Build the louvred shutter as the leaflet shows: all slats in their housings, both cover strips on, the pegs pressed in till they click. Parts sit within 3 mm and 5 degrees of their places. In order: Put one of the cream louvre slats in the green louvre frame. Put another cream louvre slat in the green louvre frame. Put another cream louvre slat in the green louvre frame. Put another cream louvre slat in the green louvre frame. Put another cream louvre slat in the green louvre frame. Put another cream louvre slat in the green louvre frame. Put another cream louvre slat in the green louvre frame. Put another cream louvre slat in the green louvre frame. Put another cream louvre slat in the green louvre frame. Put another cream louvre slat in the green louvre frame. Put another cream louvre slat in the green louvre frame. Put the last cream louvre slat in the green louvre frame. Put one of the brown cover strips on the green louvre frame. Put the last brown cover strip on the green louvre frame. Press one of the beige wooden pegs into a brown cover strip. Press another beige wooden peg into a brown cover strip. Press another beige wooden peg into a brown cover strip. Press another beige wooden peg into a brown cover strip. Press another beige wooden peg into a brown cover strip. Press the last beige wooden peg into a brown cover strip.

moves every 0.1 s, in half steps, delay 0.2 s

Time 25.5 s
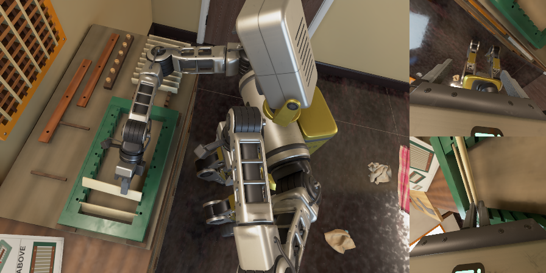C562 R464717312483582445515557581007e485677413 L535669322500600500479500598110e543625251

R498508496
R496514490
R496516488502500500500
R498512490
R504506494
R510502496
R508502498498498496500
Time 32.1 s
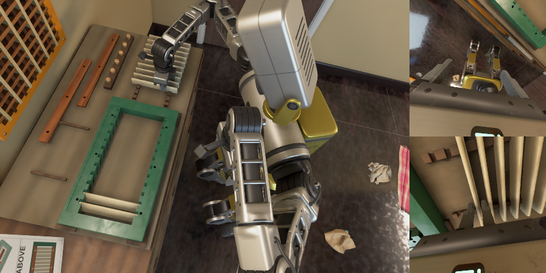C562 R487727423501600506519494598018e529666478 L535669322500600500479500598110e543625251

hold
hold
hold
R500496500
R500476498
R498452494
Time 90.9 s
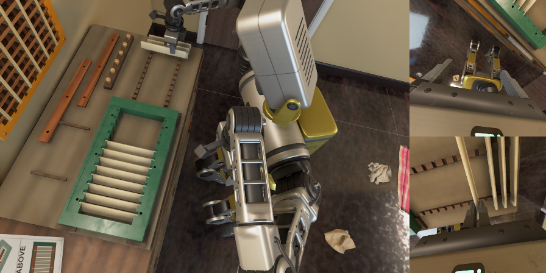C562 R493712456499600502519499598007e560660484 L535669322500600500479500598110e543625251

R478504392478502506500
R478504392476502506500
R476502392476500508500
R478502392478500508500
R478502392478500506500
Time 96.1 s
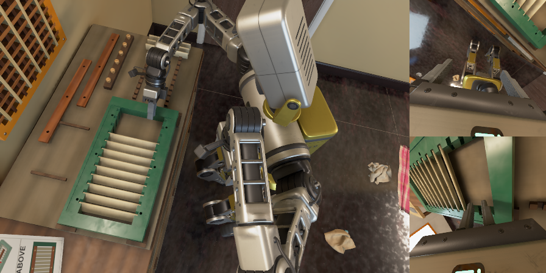C562 R479717384490588454517547586018e517668472 L535669322500600500479500598110e543625251

R522496612520500494500
R522496612520500496500
R522498614522500496500
R524498614522500494500
R522496612522500494500e564492514
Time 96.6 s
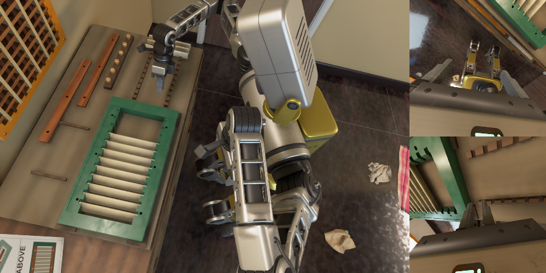C562 R485716414494595471518530594018e537664481 L535669322500600500479500598110e543625251

R522496612522500496500e560498508 Le504496500
R522496612522500496500
R522496614520500496500
R522496612520500496500
R520494606520500496500
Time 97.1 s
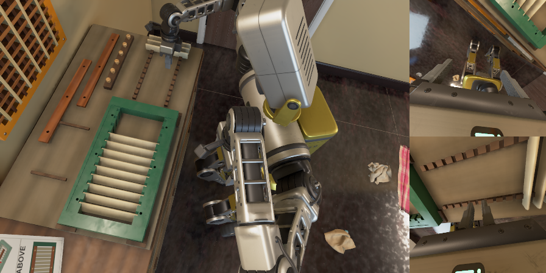C562 R491714444498599489518511598018e554662484 L535669322500600500479500598110e543624251

R518494596518500496500
R514496574514500496500e520498498
R510498548510500498500e516504500
R506500524
R500500508
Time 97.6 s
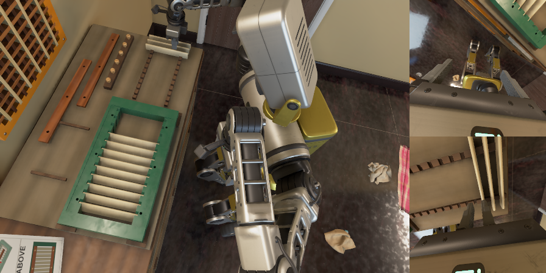C562 R496713469501600504518496598018e565659484 L535669322500600500479500598110e543625251

R500502500502500500500
hold
hold
hold
R498514500
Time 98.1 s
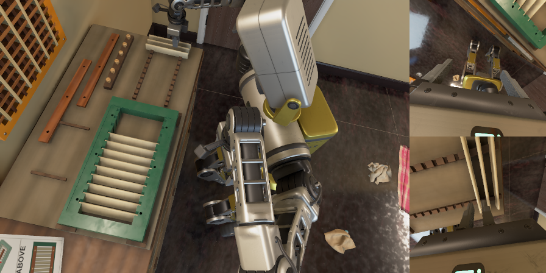C562 R496713471501600506518494598018e566660484 L535669322500600500479500598110e543624251

R500532500
R500546502
R502550502
R500542502
R500532502502500500500
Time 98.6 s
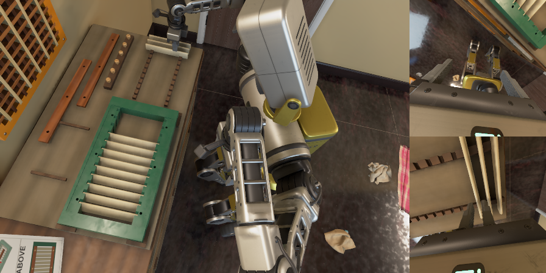C562 R496721471501600506518494598018e566659484 L535669322500600500479500598110e543624251

R500518502
R500510500
R500504500
hold
hold
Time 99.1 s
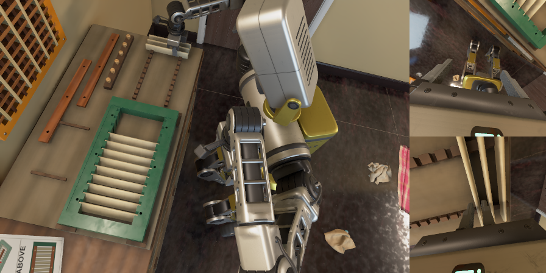C562 R496727471501600507518493598018e564659484 L535669322500600500479500598110e543624251

R500500500500500500482
hold
hold
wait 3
R500496500
R500478498
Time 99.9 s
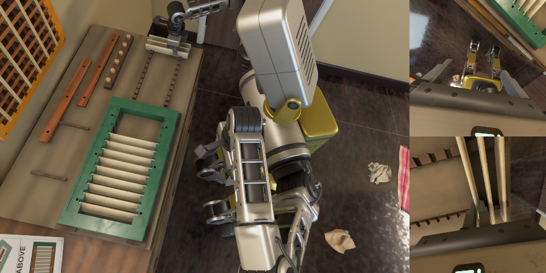C562 R496727471501600507518493598007e564659484 L535669322500600500479500598110e543624251

R498456494
R496434482496500500500
R494426464492502500500e496510502
R486448434488500502500e478514502
R480478408482500504500
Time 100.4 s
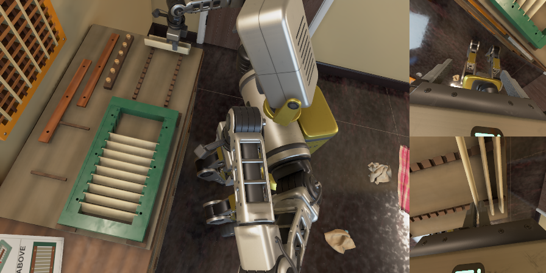C562 R495716469501600505519495598007e565659484 L535669322500600500479500598110e543624251

R478496396478500506500
R478500394478500508500
R478502392478500506500
R476504392476502506500
R476504392476502506500
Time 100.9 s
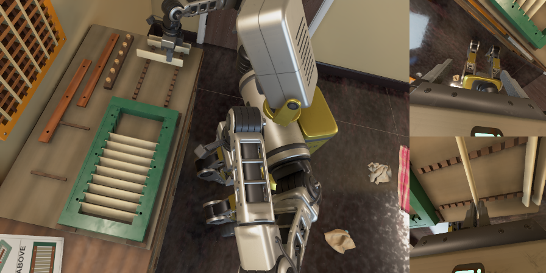C562 R490711443496599488519512597007e557661484 L535669322500600500479500598110e543625251

R478502394478500506500
R478502394478500506500
R478502394478500508500
R478500394478500508500
R478500394478500506500
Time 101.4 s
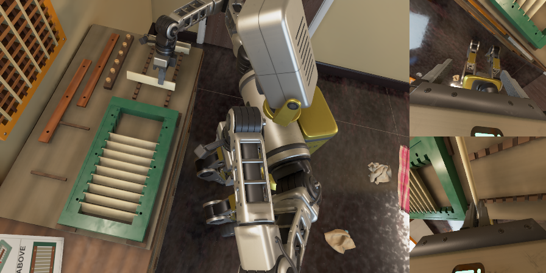C562 R484712415491594469518533593007e542663482 L535669322500600500479500598110e543624251

R476500394476502506500
R476502396478502508500e436510472
R478506402480500506500e438510468
R482512414484500506500e444508468
R488520440490500504500e460512474
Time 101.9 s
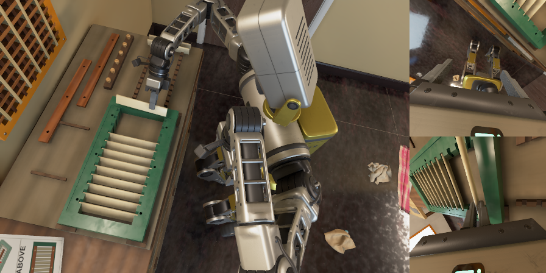C562 R478713386485586451516551584007e525666476 L535669322500600500479500598110e543624251

R492520466494500502500
R494514488
R498506498
hold
hold
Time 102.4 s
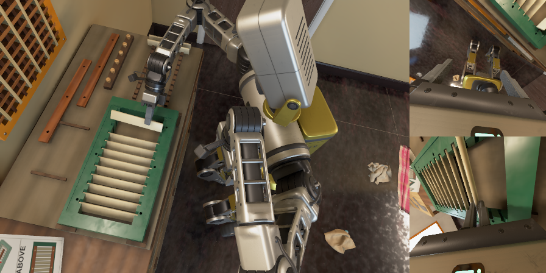C562 R476717375484582445515558580007e515669470 L535669322500600500479500598110e543625251

hold
R498506496
R496514492
R496516490
R500514490
R506508494
R508502496
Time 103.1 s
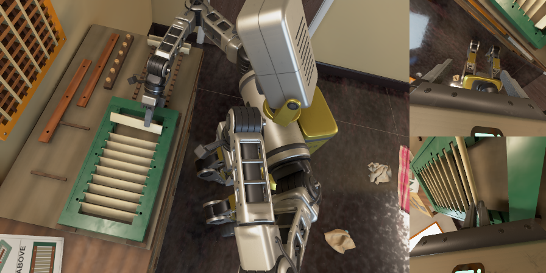C562 R475719373484582445515557580007e514670469 L535669322500600500479500598110e543625251

R506500498500498498500
R502502498500496494500
R500506496498496494500
R500508496498496494500
R498514492
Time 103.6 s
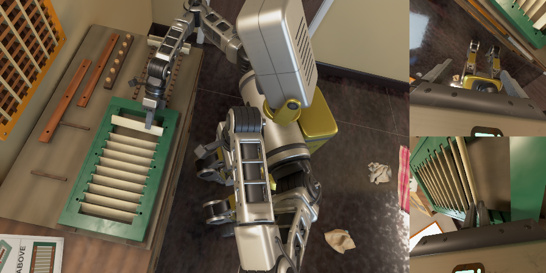C562 R476720372486582444515557581007e513670468 L535669322500600500479500598110e543625251

R496522486
R496526482
R496526484
R496520486
R498512492
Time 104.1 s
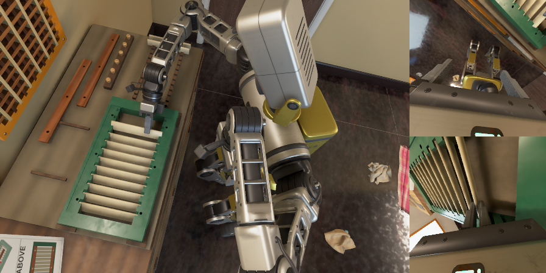C562 R475725369489582443515558580007e510672466 L535669322500600500479500598110e543625251

R500506496
hold
hold
R500502500500500500511
hold
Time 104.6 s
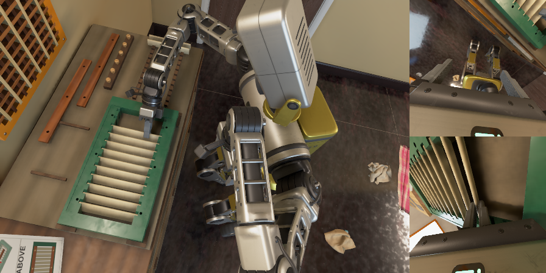C562 R475728367489582443515558580007e509674464 L535669322500600500479500598110e543625251

hold
hold
R500488506
R504470520
R508456542502500500500
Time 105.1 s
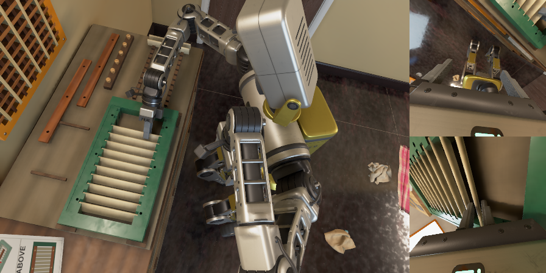C562 R475728367489582443515558580018e509674464 L535669322500600500479500598110e543625251

R512452566506500498500
R516460586512500498500
R520478600518500496500
R522492608520500496500
R522498612520498496500
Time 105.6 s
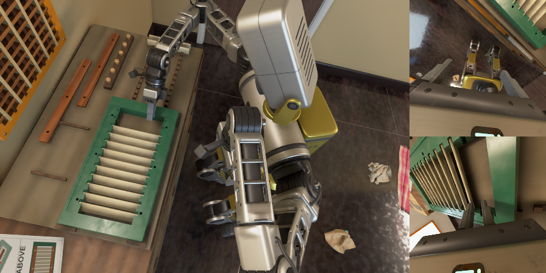C562 R478717383489585449516552584018e519668472 L535669322500600500479500598110e543625251

R522498612520500496500
R522498612522500494500
R524498612522500494500
R522498612522500496500
R522498612522500496500e562492512
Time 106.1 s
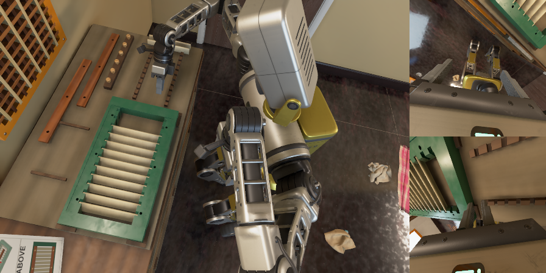C562 R484716413493594465517535592018e538664481 L535669322500600500479500598110e543625251

R522496612522500494500e558498510
R522496612520500494500
R522496612520500496500
R522496612522500496500
R522496610522500496500
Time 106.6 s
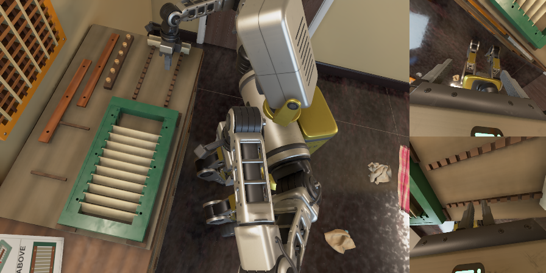C562 R490715443497599483519517597018e555662484 L535669322500600500479500598110e543625251

R522496608522500496500
R520494602520500496500e530500498
R516496584516500496500
R512498560512500498500
R508498536508500498500
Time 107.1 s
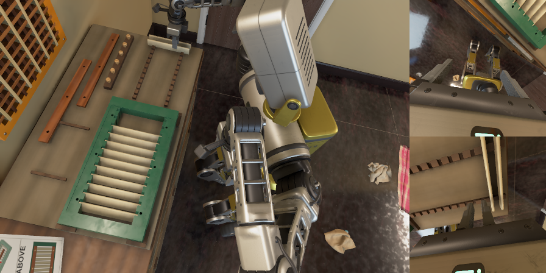C562 R496713471500600501519499598018e566659484 L535669322500600500479500598110e543625251

R502498514
hold
hold
R500500500
hold
hold
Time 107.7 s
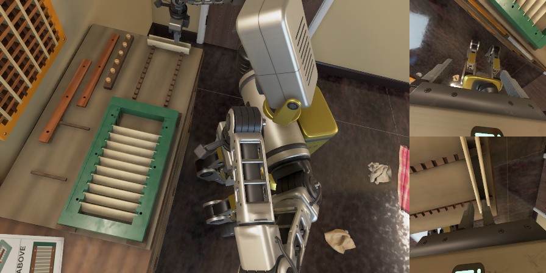C562 R497713478501600506518494598018e568659484 L535669322500600500479500598110e543625251

R500516500
R500532500
R500546500
R500550502
R502544502
R502532502
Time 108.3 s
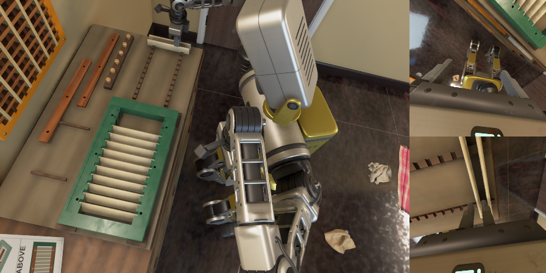C562 R497721478501600506518494598018e568659484 L535669322500600500479500598110e543625251

R500518500
R498510500
R500504500502500500500
hold
hold
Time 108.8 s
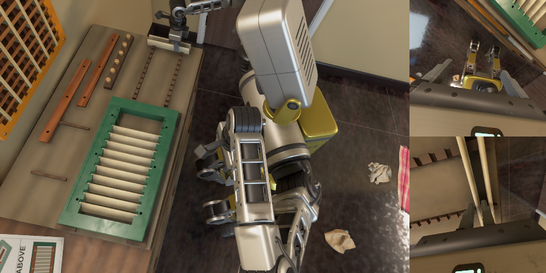C562 R497727478501600506518494598018e567658484 L535669322500600500479500598110e543625251

R500500502500500500482
hold
R500500500
hold
R500496500
R500476498
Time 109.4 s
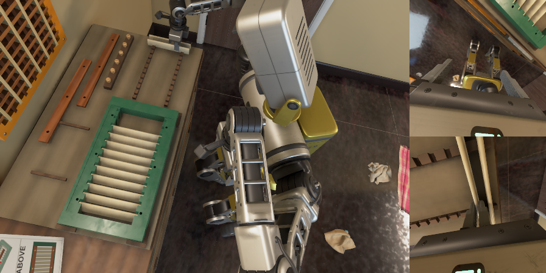C562 R497727478501600507518493598007e567658484 L535669322500600500479500598110e543625251

R500450492e510508500
R494430474496500502500
R488426452490502502500
R482452420484500504500
R478484396478500506500
